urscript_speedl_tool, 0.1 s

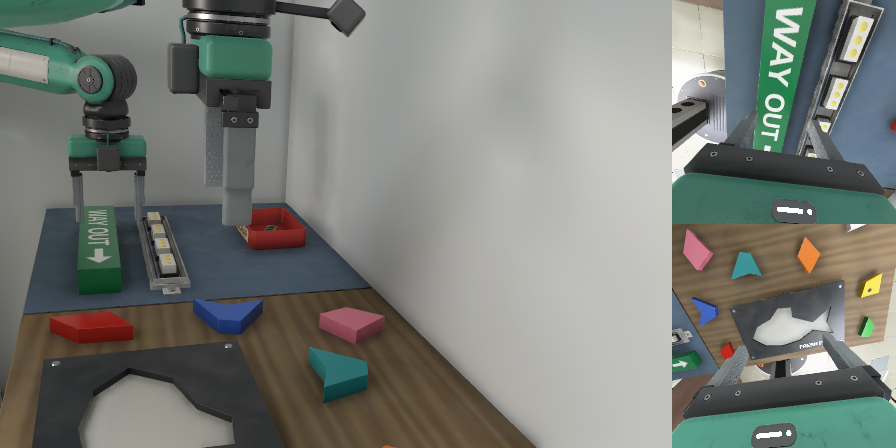R -82 131 512, 0 100 0, 30 0 -95, 110. L -337 301 975, 0 100 0, 94 0 35, 76. Base. Camera 374, 2 29 96, 100 -7 0

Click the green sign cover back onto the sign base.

speedl(in_tool([0.000, 0.000, 0.000, 0.00, 0.00, 0.00]), a=5) # right
rq_move(0) # right
speedl(in_tool([0.016, -0.050, -0.003, 0.00, 0.00, 0.00]), a=5) # left
rq_move(80) # left
set_base([0.000, 0.000, 0.00])
